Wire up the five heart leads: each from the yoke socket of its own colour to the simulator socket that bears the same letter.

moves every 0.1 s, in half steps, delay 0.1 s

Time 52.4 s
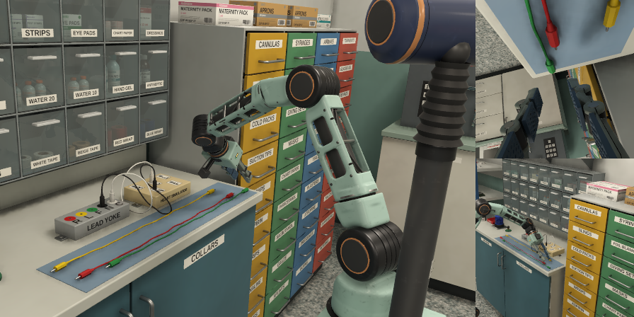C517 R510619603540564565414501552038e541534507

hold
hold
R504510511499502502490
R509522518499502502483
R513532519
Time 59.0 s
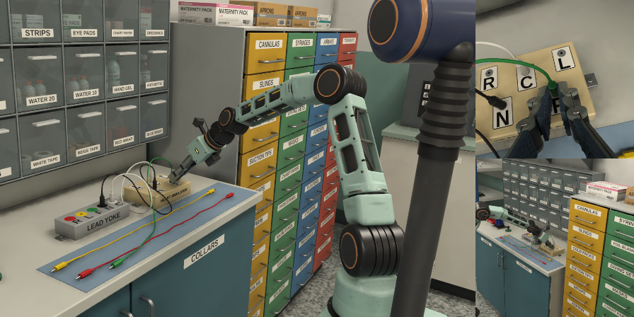C517 R460620598441572536552500585011e557535516

R500496500495500496500
R500494500
hold
hold
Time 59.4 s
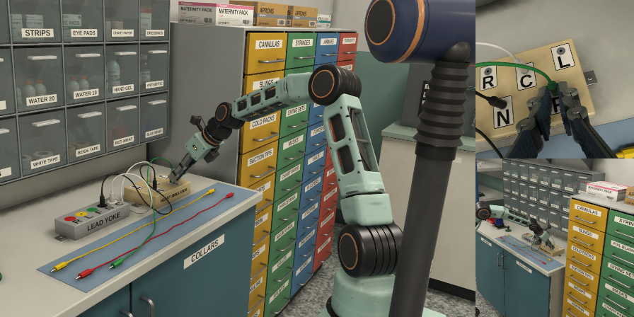C517 R460620598445577533552501585011e555535516

R500498500502500501511
R504494497
R521472488
R542446476
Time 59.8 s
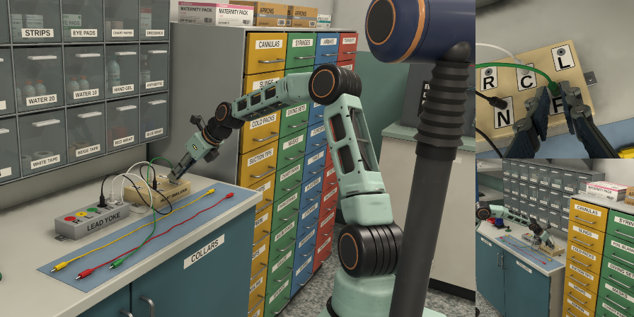C517 R460619598445576534552500585023e556535515

R558422465497500501500
R564412457492502503503
R556416447477508511500
R543426432459516521509
